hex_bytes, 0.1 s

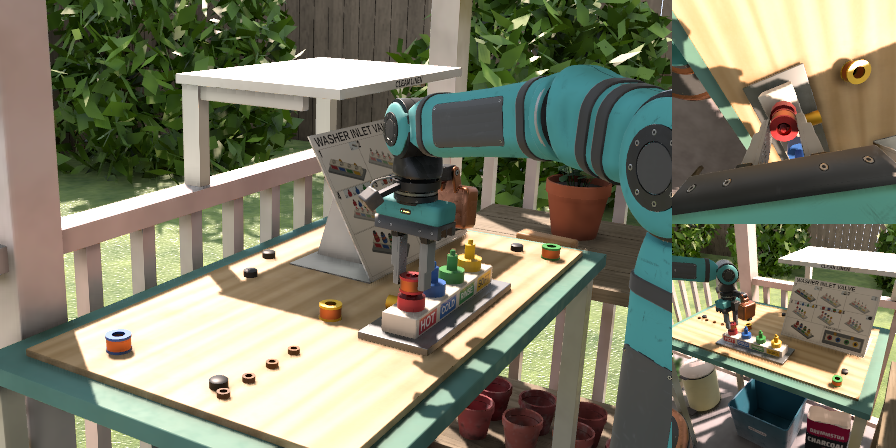R 121 417 1181, 0 100 -1, -77 1 64, 34. Base. Camera 517, 1 27 96, 100 -2 0

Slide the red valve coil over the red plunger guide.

800800800800800800B73800800800
